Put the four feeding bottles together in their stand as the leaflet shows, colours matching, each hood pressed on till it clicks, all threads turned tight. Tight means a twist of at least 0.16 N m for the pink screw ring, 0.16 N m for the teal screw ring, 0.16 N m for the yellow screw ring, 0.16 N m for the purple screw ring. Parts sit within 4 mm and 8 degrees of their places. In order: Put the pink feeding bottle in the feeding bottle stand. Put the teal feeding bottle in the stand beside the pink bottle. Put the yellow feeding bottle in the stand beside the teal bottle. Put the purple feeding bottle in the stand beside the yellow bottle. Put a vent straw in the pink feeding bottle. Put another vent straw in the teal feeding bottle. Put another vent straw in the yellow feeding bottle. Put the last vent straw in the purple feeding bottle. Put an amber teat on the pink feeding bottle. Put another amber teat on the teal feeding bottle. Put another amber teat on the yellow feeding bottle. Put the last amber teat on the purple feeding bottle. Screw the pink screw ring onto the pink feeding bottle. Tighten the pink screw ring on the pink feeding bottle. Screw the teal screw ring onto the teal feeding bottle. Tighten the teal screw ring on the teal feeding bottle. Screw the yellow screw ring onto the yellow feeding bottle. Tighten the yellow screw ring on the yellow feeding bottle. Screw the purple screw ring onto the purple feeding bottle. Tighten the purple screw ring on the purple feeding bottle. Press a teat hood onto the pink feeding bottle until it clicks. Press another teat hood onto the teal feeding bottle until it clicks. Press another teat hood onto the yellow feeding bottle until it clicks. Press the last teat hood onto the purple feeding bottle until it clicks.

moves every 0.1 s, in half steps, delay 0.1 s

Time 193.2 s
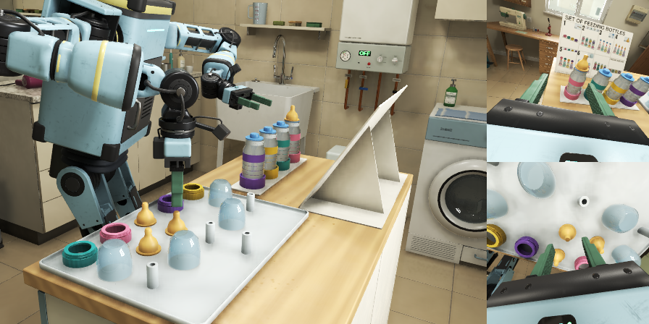C518 R471583451500600500514500401053e397512441 L520562603584518449448500415074e483520701

R500518500
R500540500
R498558501
R498562501
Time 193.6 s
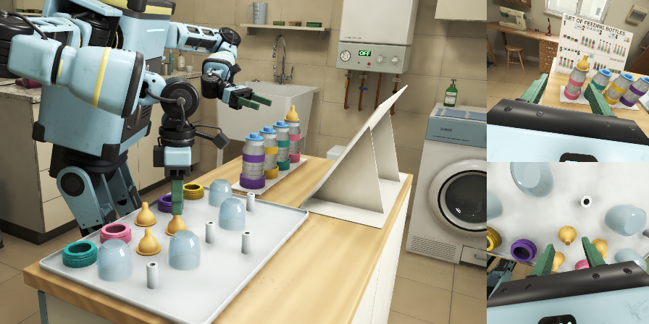C518 R471590451500600500514500401053e398513440 L520562603584518449448500415074e483520701

R498554499
R500536500
R500518500
hold
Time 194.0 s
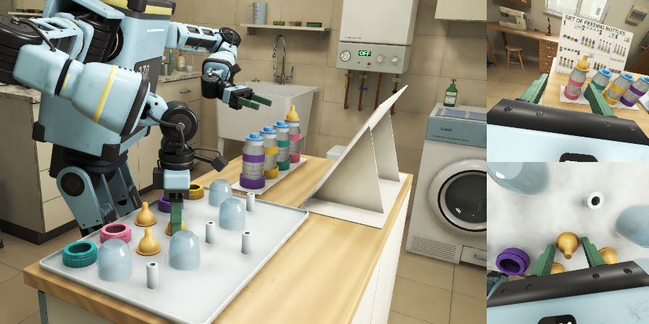C518 R471599451500600500514500401053e401515440 L520562603584518449448500415074e483520701

hold
R499500502500500500460
R500500500500500500460
R500500500500500500460
R500500500500500500462
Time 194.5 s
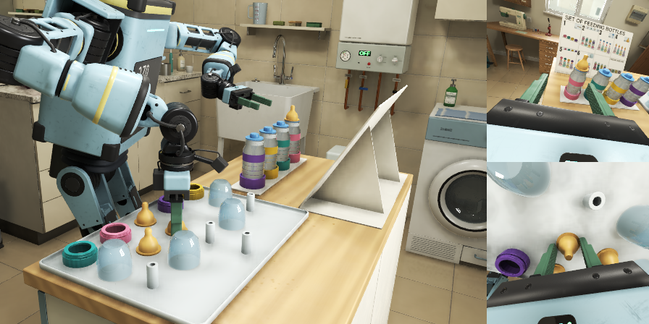C518 R471599451500600500514500401035e401515440 L520562603584518449448500415074e483520701

hold
hold
R500482500
R502458501
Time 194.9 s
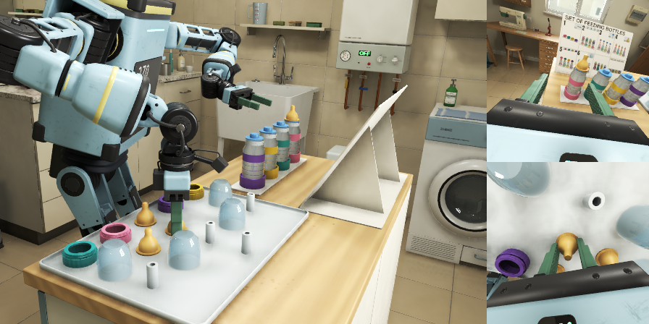C518 R471598451500600500514500401035e400514440 L520562603584518449448500415074e483520701

R505428506
R508406515
R515400527
R524404540
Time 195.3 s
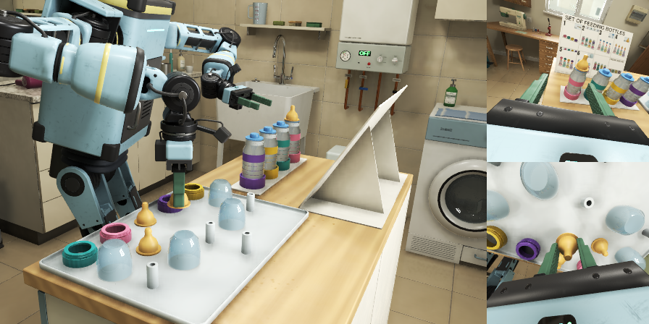C518 R473579454501600500514500401035e398512441 L520562603584517449448500415074e483520701

R534418556
R540430570
R545448582
R549464589
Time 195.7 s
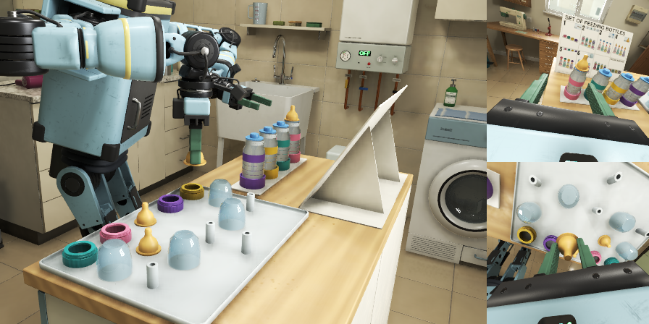C518 R481564468500600499514499401035e409514440 L520562603584518449448500415074e483520701

R552478594e591510510
R553488597
R553492597
R552494594502500499500
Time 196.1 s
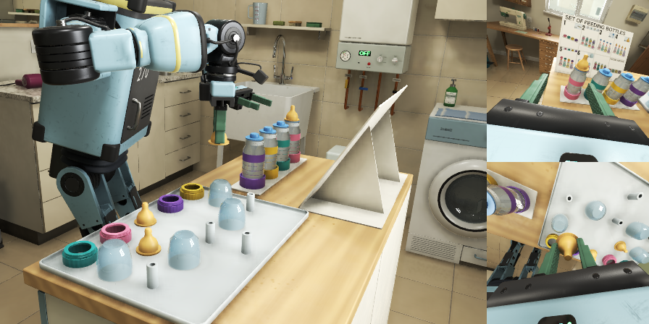C518 R492560489500600499514499401035e431516444 L520562603584518449448500415074e483520701

R551496596
R551496596
R553496597
R553496597e588500561
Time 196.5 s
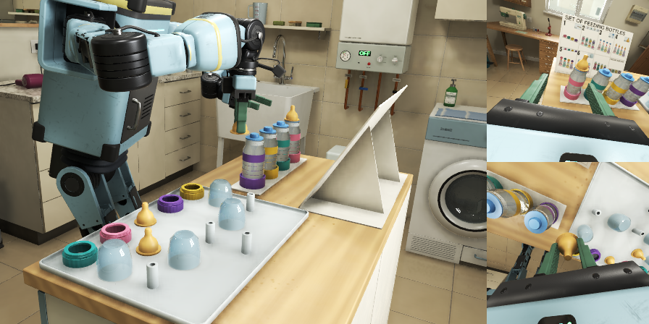C518 R503559510500600500514500401035e451519454 L520562603584518449448500415074e483520701

R551496596e583496566
R551494596e577496573
R551498596e573498578
R552496594
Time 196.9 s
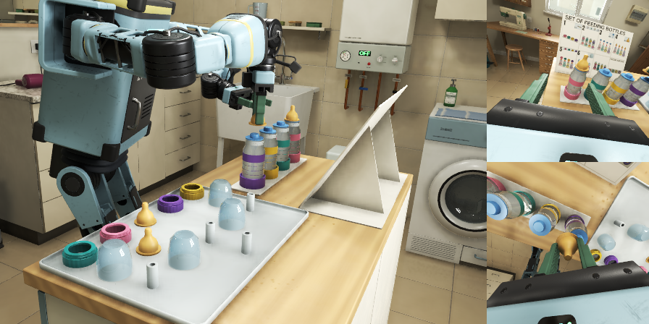C518 R514558531500600500514500401035e469517470 L520562603584517449448500415074e483520701

R552500594
R550500594
R547504589
R542508577
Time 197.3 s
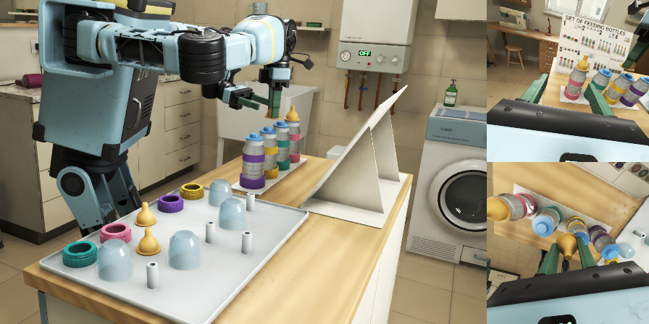C518 R525558551499600500514500401035e481517489 L520562603584518449448500415074e483520701

R528512554
R516512530
R507508510
hold
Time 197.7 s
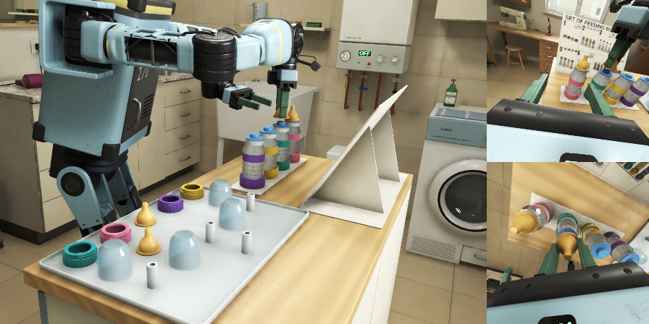C518 R530560559500600500514500401035e484518498 L520562603584518449448500415074e483520701

hold
hold
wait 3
R498512499499500498500
R498524499
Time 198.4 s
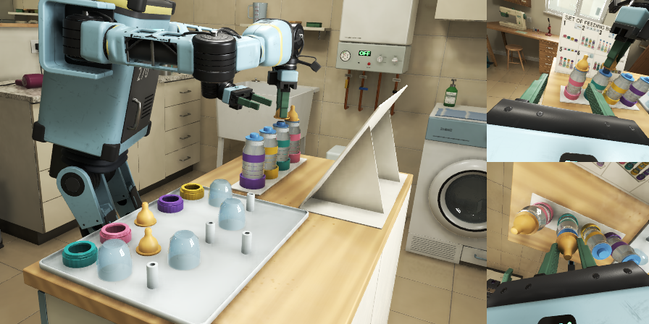C518 R530560559500600500514500401035e484519497 L520562603584518449448500415074e483520701

R498526499
R500520500
R500512500e499498498
hold
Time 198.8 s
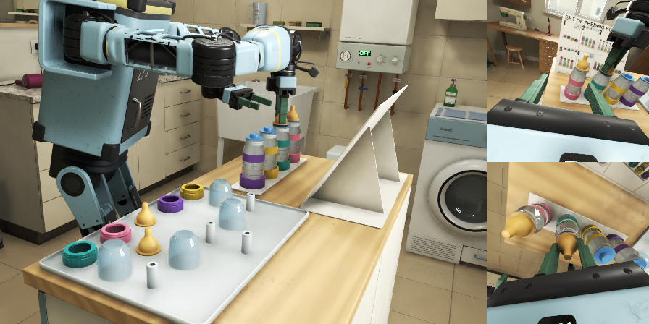C518 R529565559501600500514499401035e484520497 L520562603584518449448500415074e483520701

hold
hold
R500500500500500500515
hold
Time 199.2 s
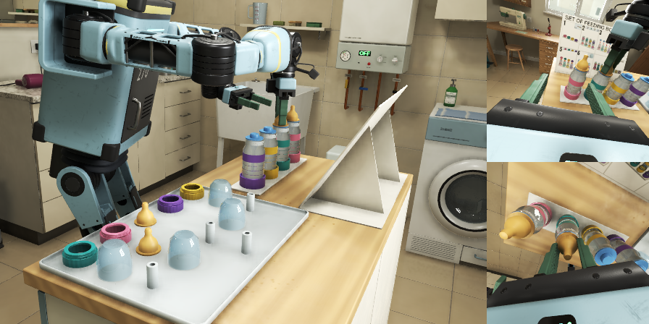C518 R529565559501600500514500401035e484520497 L520562603584518449448500415074e483520701

hold
hold
R500490500
R500474500
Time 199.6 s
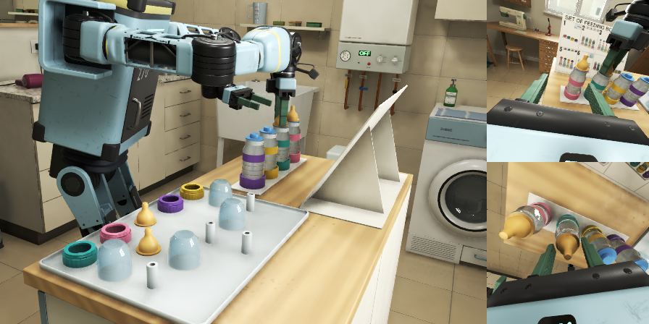C518 R529565559501600500514500401050e484520497 L520562603584518449448500415074e483520701

R497452495
R490434485
R475436465500500500503
R458460444e475480436
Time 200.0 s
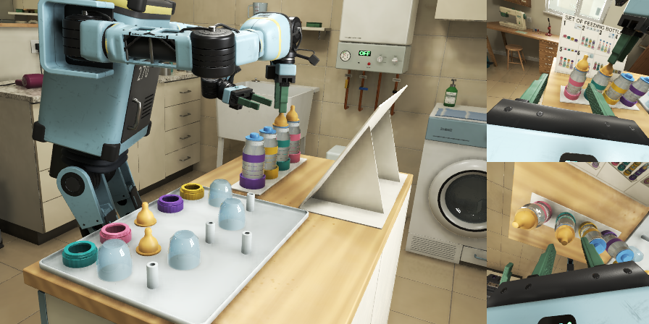C518 R527552555502600500514499401053e483514493 L520562603584517449448500415074e483520701

R446490428e462478418
R440514420e451490411
R438524419e444506413
R436532419e441518418
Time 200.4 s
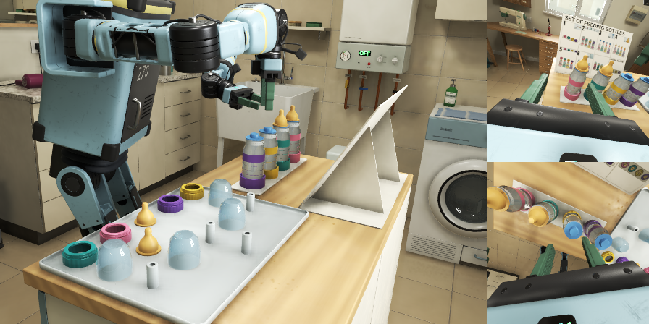C518 R514554539502600500514499401053e473513475 L520562603584518449448500415074e483520701

R438528419e434516420
R438530419e428514425
R438528419
R438530419
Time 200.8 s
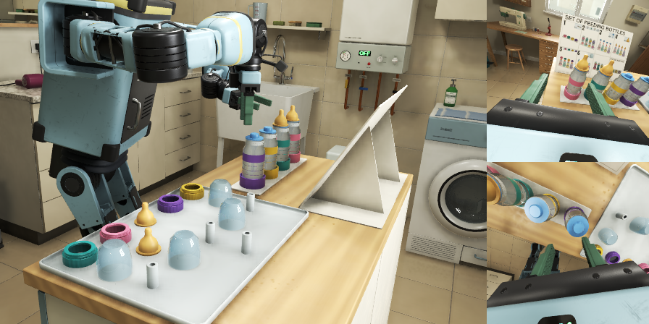C518 R501560521502600500514499401053e457516458 L520562603584518449448500415074e483520701

R440528420
R438528419499500502500
R438528419
R438530419
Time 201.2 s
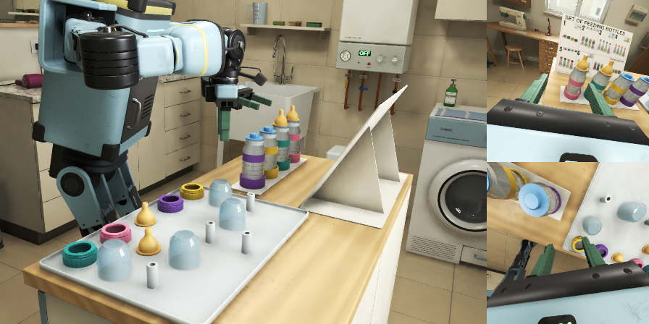C518 R487567504501600500514500401053e436517446 L520562603584518449448500415074e483520701

R438530419
R438528419499500502500
R436528419
R438528419
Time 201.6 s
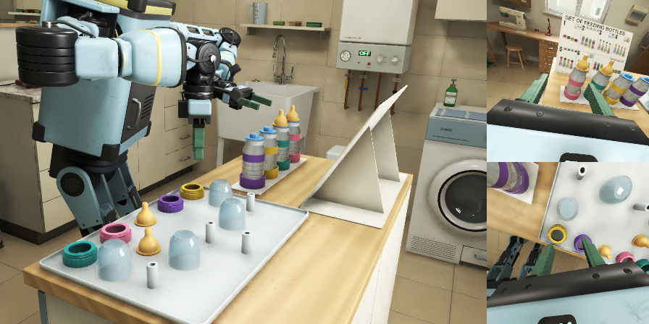C518 R474573486501600500514500401053e412515440 L520562603584518449448500415074e483520701

R438528419
R438530419
R440528422499500502500
R446524430
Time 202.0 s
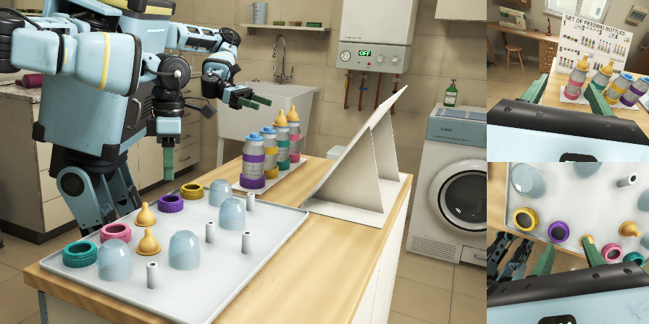C518 R460580469500600500514500401053e390510442 L520562603584518449448500415074e483520701

R456520443
R471514462
R485508481
R496502493
